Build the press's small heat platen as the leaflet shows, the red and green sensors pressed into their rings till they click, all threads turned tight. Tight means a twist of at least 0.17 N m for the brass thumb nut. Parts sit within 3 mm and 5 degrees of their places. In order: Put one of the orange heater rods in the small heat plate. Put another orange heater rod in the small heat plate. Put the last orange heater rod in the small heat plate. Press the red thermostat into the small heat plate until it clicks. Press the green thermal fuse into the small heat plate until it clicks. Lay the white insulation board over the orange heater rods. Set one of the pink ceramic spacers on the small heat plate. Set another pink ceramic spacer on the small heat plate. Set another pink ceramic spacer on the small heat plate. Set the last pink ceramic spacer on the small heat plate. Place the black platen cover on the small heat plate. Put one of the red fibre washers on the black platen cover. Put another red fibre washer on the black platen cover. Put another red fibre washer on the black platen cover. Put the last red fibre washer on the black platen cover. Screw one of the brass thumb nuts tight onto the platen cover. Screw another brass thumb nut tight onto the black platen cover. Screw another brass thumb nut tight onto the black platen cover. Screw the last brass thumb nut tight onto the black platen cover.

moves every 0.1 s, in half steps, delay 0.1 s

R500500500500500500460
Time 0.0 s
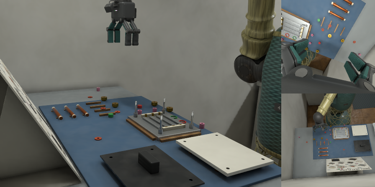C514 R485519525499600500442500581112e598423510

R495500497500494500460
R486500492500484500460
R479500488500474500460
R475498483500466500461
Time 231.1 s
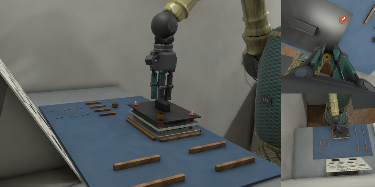C514 R520558496500600500444500583026e594424553

R521498503500490500500
R534498517498492499500
R541498526500492500500
R538498526500492500500
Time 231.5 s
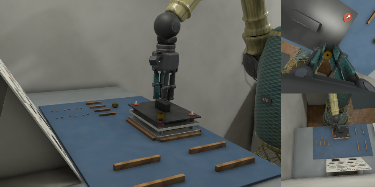C514 R522559497500600500438500579026e594424555

R519498523500490500500
R501498514499490497500
R482498495499492497500
R468498479500492500500
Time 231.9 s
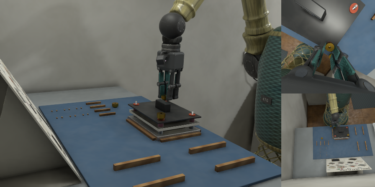C514 R527559501499600500433500574026e596422559

R461498471502492501500
R467498469500492500500
R484500475499492502500
R501500487499492502500
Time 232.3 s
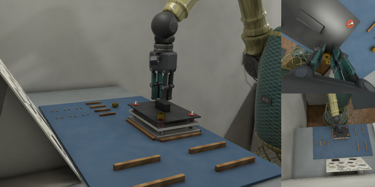C514 R520558495500600500428500569025e590425557

R519500506499490502500
R530498524500490500500
R536498534500492500500
R531498534500492500500
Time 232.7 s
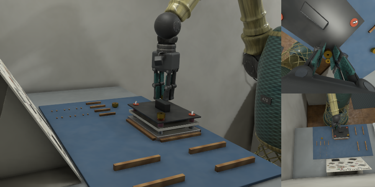C514 R523559497500600500423500564025e591424559

R514500524501490498500
R498500512501490498500
R482500492501492498500
R474500473500492500500
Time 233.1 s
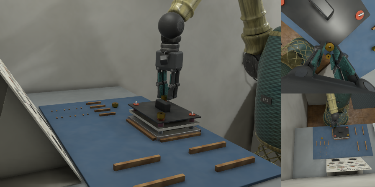C514 R526558502500600500418500558026e592422564

R468500463500492500500
R475500463500492500500
R490500473499492502500
R504500489499492502500
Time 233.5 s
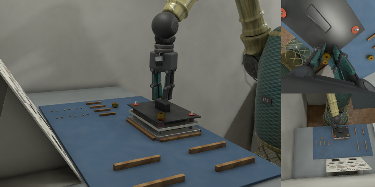C514 R521558495501600500415500553026e587425561

R517498510499490502500
R525498528500490500500
R528498539500492500500
R526500540501492498500
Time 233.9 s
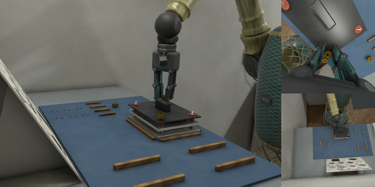C514 R524558498499600500411499547025e588424564

R509500528501492498500
R494500510499492497500
R485500487500492500500
R478500469500492500500
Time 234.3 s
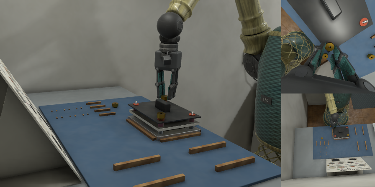C514 R525558502500600500409500541026e588423569

R476500457500490500500
R480500459500492500500
R494500471499492502500
R506500490499490502500
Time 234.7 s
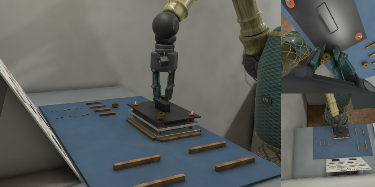C514 R522558494500600500406500535026e583426565

R514500515499490502500
R520500534500492500500
R519500543500492500500
R516500544501492498500
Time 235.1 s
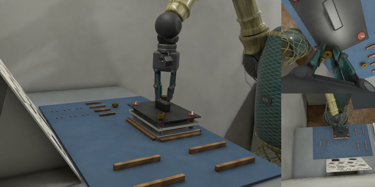C514 R524558498499600500404499528025e584425568

R504498530501492498500
R494498510501492498500
R488500484501492498500
R486500464500492500500
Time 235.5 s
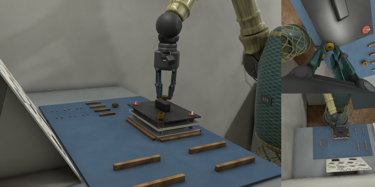C514 R524558503500600500402500522026e584424573

R486500455500492500500
R489500455499492502500
R501500470499492502500
R508500491499490502500
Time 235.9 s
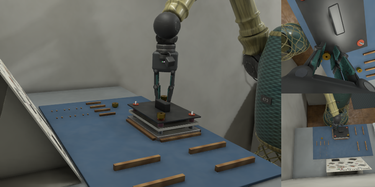C514 R522558494500600500401500515025e580426569

R512500516500490500500
R511500536500492500500
R510500547500492500500
R508498546500492500500
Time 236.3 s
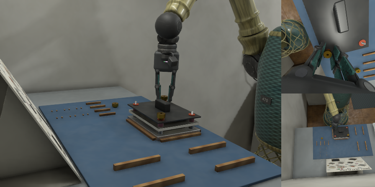C514 R524559498499600500400499508025e580426572

R498498529501492498500
R492498514501492498500
R492500502
R493500500500498500500
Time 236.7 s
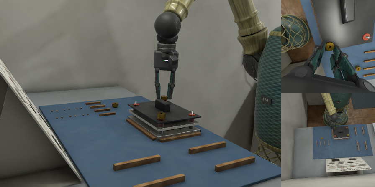C514 R523558503500600500400500502026e580425578

hold
hold
R495500481499498502500
R494500462499494502500
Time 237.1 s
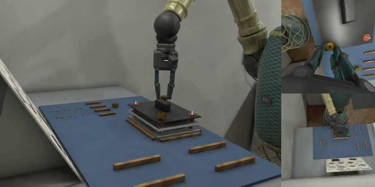C514 R523558503500600500400500500026e579426578

R497500452502492501500
R499500453501492503500
R505500471499492502500
R509498492499492502500
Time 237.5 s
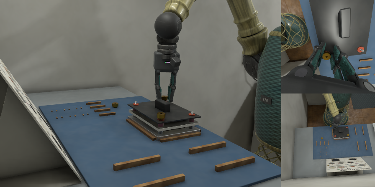C514 R523559494500600501400500494025e577427573

R506498517499492502500
R504498537498492499500
R498498547498492499500
R498500547501490498500
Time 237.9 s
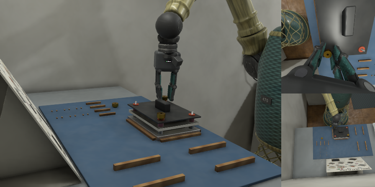C514 R524558497499600500401499488026e577427576

R493500528503490499500
R490500506501492498500
R495500481500492500500
R501500462500492500500
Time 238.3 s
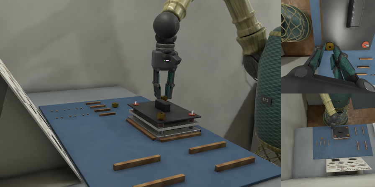C514 R522558503500600500402500481026e575427582

R505500450500492500500
R509500452499492502500
R511498472499492502500
R512498491499492502500
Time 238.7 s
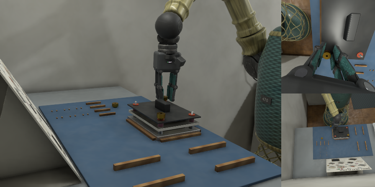C514 R524558494500600501403500474025e574429577

R504500516497490501500
R497500537498490499500
R491500548501492498500
R489500544501492498500
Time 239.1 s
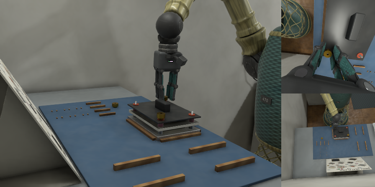C514 R524558497499600500405499468026e573429580

R485500526500492500500
R486500508500492500500
R498500483501492498500
R510500462502492501500
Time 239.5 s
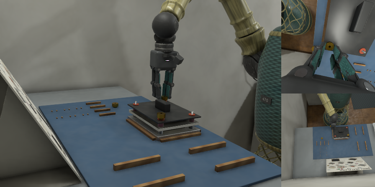C514 R521558502500600500408500461026e571430586

R515500453501492503500
R519500455499492502500
R518500473498492499500
R514500496498492499500
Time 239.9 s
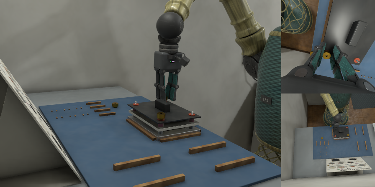C514 R525558494499600500411500455025e571430580

R500500521500492500500
R486500536500492500500
R481500542501492498500
R479498541501492498500
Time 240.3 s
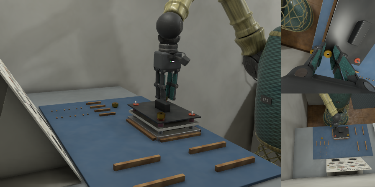C514 R524558497499600500414499450026e570430584

R479500525502492501500
R486500504502490501500
R503500479502490501500
R516500468500492500500
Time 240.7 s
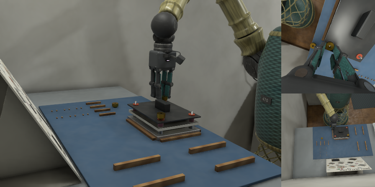C514 R521558502500600500418500443026e567432589

R515500474500492500500
R509500489500500500493e497502501
R504500500497542501500e522486482
R503500502497586501500
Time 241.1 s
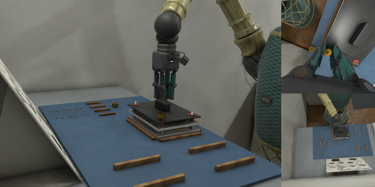C514 R523559498500600501417500444022e567432586

R501500498502606501500
R501500498502608501490
R501500498500588500490
R501498498500566500490
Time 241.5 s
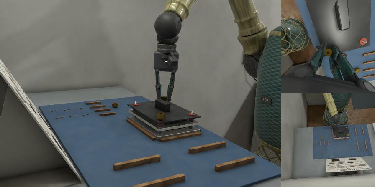C514 R523559498500600500401500515020e579426574

R501498498500558500500
R501498498502552501500
R501498498502532501500
R501498498500514500500
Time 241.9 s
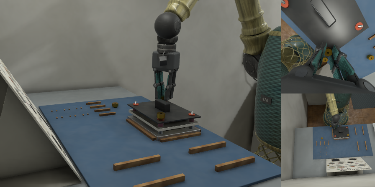C514 R523559498500600500412500548020e587424565

hold
hold
hold
R501498498500504500513
hold
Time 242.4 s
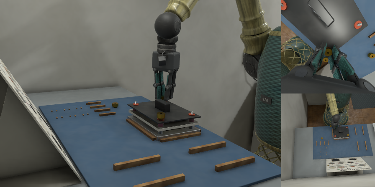C514 R523559498500600500415500552020e588424564

hold
hold
hold
hold
R502480501
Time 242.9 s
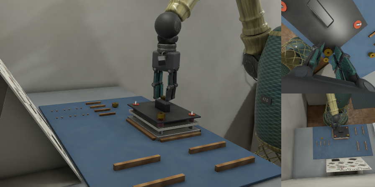C514 R523558498500600500416500553034e589424563

R503460506
R514456529
R525470553500498500517
R529486567
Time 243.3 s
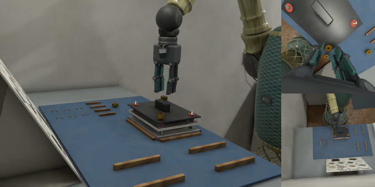C514 R525552501500600500416499554034e592421567

R529500567
R519516543
R508524518
R502516504
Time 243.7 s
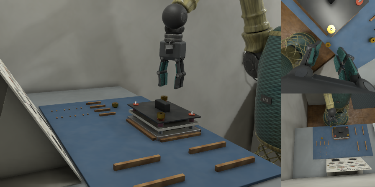C514 R530552514499600500415500553051e597417577

R500504500
hold
hold
hold
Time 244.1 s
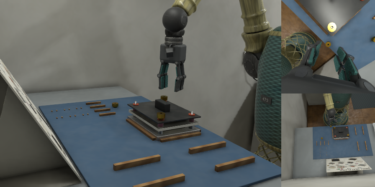C514 R530554514500600500415499553051e597418577

hold
hold
R500500500
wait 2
R500524500500500500485
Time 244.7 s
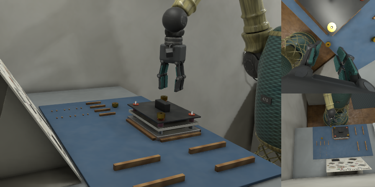C514 R530554514500600500415499553051e597418577

R500550500
R498564499498498499500
R500560500
R502552501500500500500
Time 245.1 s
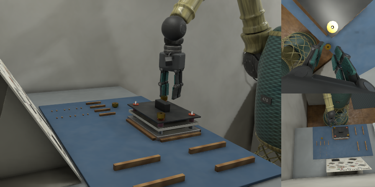C514 R530563514500600500415500552036e591420573

R501544498
R501534498
R500522500
R502510501
